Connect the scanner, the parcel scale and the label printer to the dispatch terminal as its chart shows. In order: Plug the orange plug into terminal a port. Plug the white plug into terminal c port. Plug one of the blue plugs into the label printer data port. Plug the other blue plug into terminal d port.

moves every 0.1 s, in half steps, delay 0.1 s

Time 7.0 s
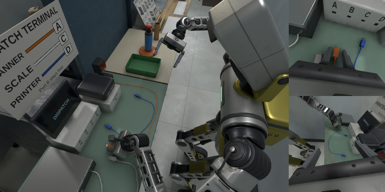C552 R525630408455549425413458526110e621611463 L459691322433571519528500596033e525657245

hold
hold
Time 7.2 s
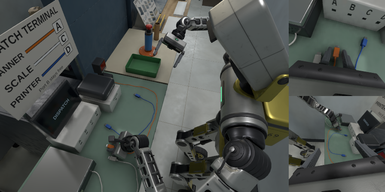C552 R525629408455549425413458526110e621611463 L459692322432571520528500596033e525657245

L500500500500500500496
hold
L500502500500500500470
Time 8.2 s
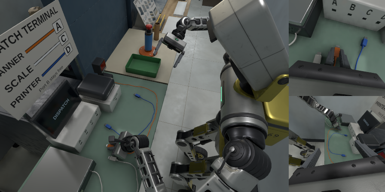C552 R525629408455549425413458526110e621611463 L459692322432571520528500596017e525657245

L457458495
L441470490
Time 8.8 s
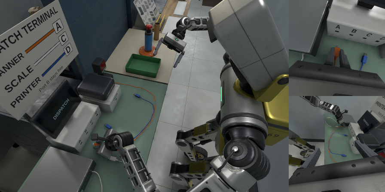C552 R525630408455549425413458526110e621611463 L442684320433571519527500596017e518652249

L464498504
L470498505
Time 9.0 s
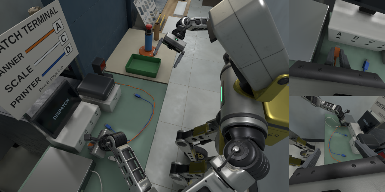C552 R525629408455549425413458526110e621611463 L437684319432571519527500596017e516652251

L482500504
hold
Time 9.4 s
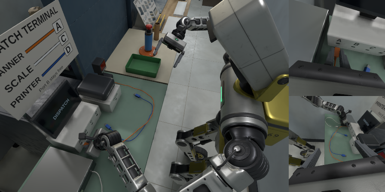C552 R525629408455549425413458526110e621611463 L432683320432571519527500596017e514651254

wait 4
L494502501
L490502501
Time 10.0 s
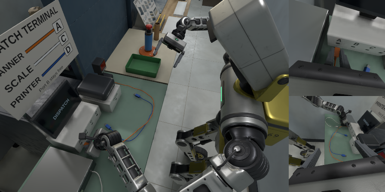C552 R525629408455549425413458526110e621611463 L432683320432571519527500596017e514651254

L488500503
L488500503
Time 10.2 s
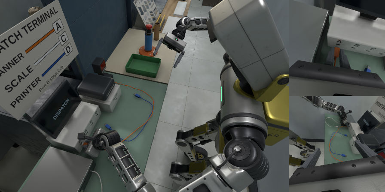C552 R525630408455549425413458526110e621611463 L431684320432571519527500596017e514651254

L490498503
L488500503
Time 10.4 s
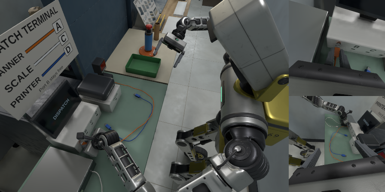C552 R525629408455549425413458526110e621611463 L430683321432571519527500596017e513651255

L486500504
L482500504
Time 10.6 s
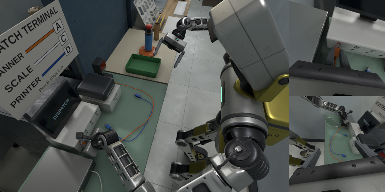C552 R526629408455549425413458526110e621611463 L430683321433572519527500596017e513651256

L481502506
L479502506
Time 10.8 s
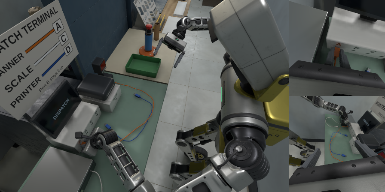C552 R526629408455549425413458526110e621611463 L429683321433572519527500596017e513651256

hold
hold
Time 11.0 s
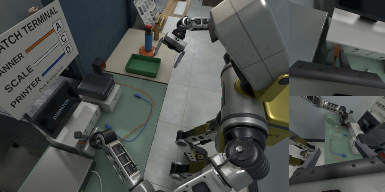C552 R526629408455549425413458526110e621611463 L428683321433572519527500596017e512650257

L492500501
L498500500
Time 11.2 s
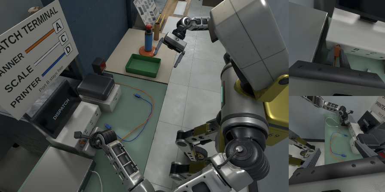C552 R526629408455549425413458526110e621611463 L428683321433572519527500596017e512650257

L500500500
L502500500
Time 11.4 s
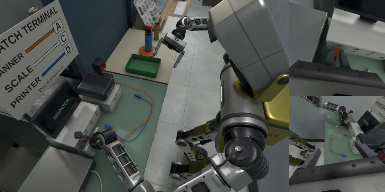C552 R525630408455549425413458526110e621611463 L428683321432571519527500596017e512650257

hold
hold
L502500500500500500517
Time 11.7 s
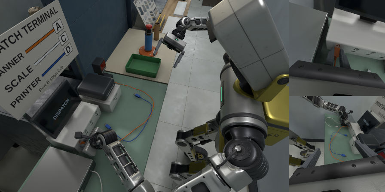C552 R525630408455549425413458526110e621611463 L428683321432571519527500596017e513651256

L500500500
hold
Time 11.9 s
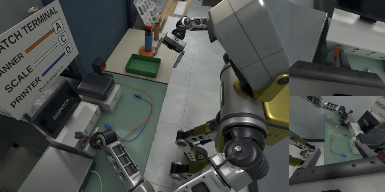C552 R525629408455549425413458526110e621611463 L428683321432571519527500596031e513651256

L500498500
L508482499
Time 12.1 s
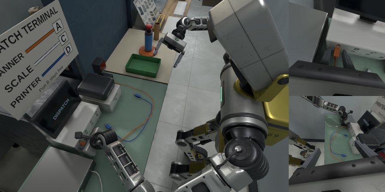C552 R525629408455549425413458526110e621611463 L428683321432571519527500596034e513651256

L515466494
L527460489
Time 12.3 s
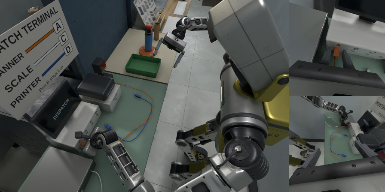C552 R525630408455549425413458526110e621611463 L429682321432571519527500596034e513650256

L543466485500500502509
L562484477500502502500e531502452
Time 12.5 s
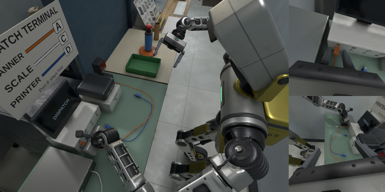C552 R525630408455549425413458526110e621611463 L432677320432571519527500596034e513649253

L577500471500502502506
L585508469502502504500
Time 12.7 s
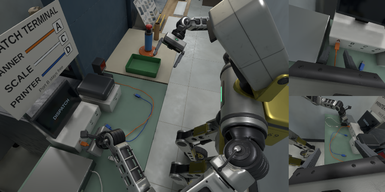C552 R525630408455549425413458526110e621611463 L439675318431570519527500596043e516649248

L587510466500500504507
L585510467500500502500
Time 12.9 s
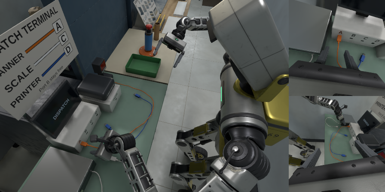C552 R525629408455549425413458526110e621611463 L448676314430569520528500596049e521649241

L581508469500502502500
L566506475500502502500
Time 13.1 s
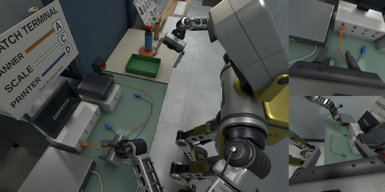C552 R525629408455549425413458526110e621611463 L457677310430568520528500596056e527647234

L544506483
L521504492
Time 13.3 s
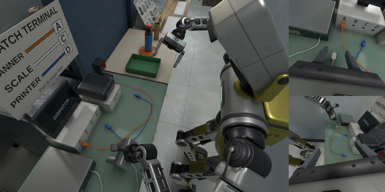C552 R525629408455549425413458526110e621611463 L465677307429567521529500596056e531644229

L508502497500500500503
hold
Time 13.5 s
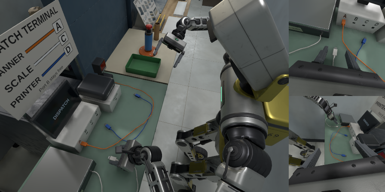C552 R525629408455549425413458526110e621611463 L468678306429567521529500596056e533643227

hold
hold
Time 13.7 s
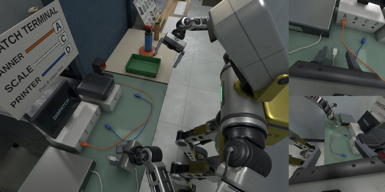C552 R525630408455549425413458526110e621611463 L468678306429567521529500596059e533643227

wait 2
L490524503500498496483
L480546504499498494474
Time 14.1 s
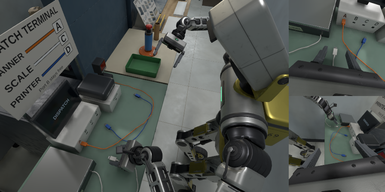C552 R525629408455549425413458526110e621611463 L468678306429567521529500596059e533643227

L480550504499498494500
L486546504497498494500
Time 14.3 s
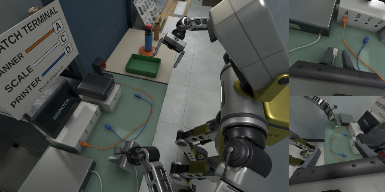C552 R525630408455549425413458526110e621611463 L466683307431569520528500596033e532645229

L490540503
L492532503
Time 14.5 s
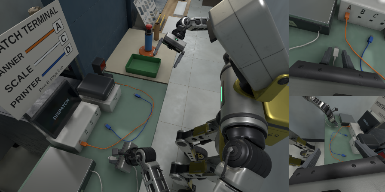C552 R525629408455549425413458526110e621611463 L464688307432571519527500596033e532648231

L496520500
hold
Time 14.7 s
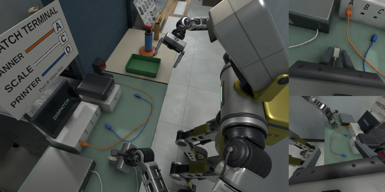C552 R525630408455549425413458526110e621611463 L463692307432571519527500596033e532649232

hold
L502500500500500500496
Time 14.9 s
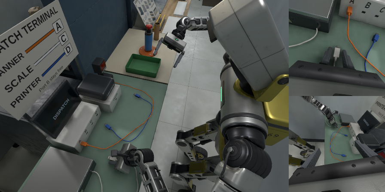C552 R525629408455549425413458526110e621611463 L463693307432571519527500596033e532650232

hold
hold
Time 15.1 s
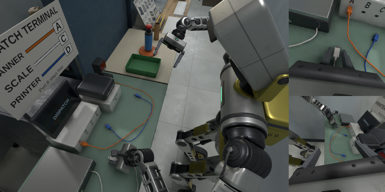C552 R525630408455549425413458526110e621611463 L463693307432571519527500596029e532650232

L500500500500500500471
hold
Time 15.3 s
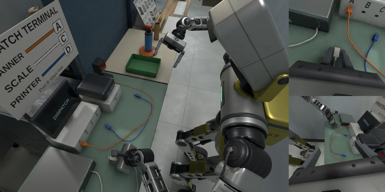C552 R525629408455549425413458526110e621611463 L463693307432571519527500596029e532650232

hold
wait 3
L500478504
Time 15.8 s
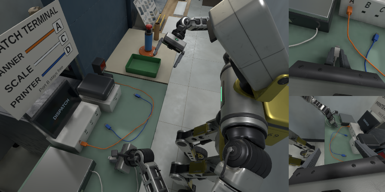C552 R525630408455549425413458526110e621611463 L463693307432571519527500596017e532650232

L501454508
L497440512
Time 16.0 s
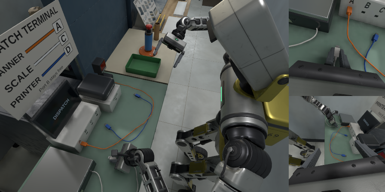C552 R525630408455549425413458526110e621611463 L463691308432571519527500596017e531649232

L492440521
L481454542
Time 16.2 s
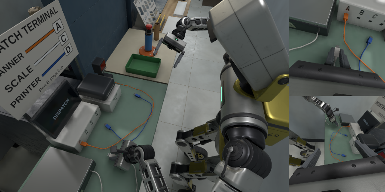C552 R525629408455549425413458526110e621611463 L463684309432571519527500596017e530648233

L467474562
L460492573
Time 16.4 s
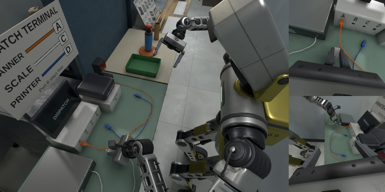C552 R525629408455549425413458526110e621611463 L460678315432571519527500596017e523650240

L458498575
L458500575
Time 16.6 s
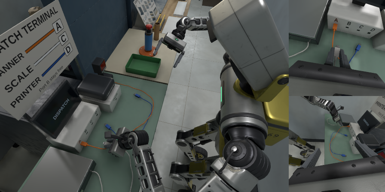C552 R525630408455549425413458526110e621611463 L457678321432571519527500596017e520652245

L458502575e467516582
L459504571e472512577
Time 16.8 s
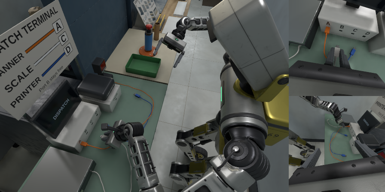C552 R525629408455549425413458526110e621611463 L452678329432571519527500596017e516654254

L463510562
L467520548
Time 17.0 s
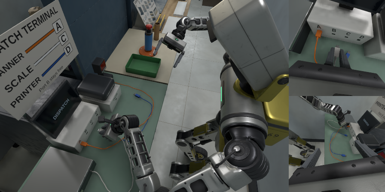C552 R525630408455549425413458526110e621611463 L448678337432571519527501596017e513655263

L474528535
L478522521
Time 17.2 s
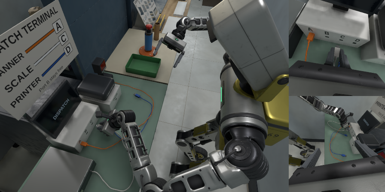C552 R525630408455549425413458526110e621611463 L444680343432571519527501596017e511655269

L481510510
L487504506
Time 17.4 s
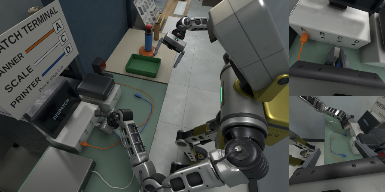C552 R525630408455549425413458526110e621611463 L442683346432571519527500596017e511656272

hold
hold
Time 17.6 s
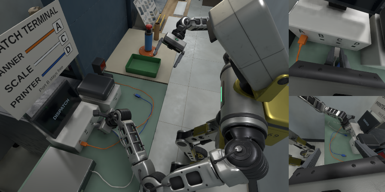C552 R525629408455549425413458526110e621611463 L440684346432571519527500596017e510655273

hold
hold
hold
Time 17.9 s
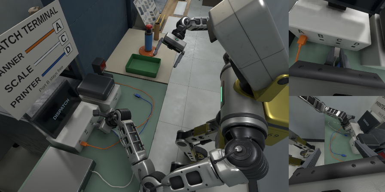C552 R525629408455549425413458526110e621611463 L440684347432571519527500596017e510655273

hold
L494500501
L490500501
L488500503
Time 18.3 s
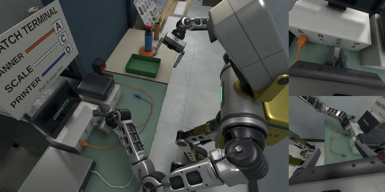C552 R525629408455549425413458526110e621611463 L439684347432571519527500596017e510655274

L488500503
L490500503
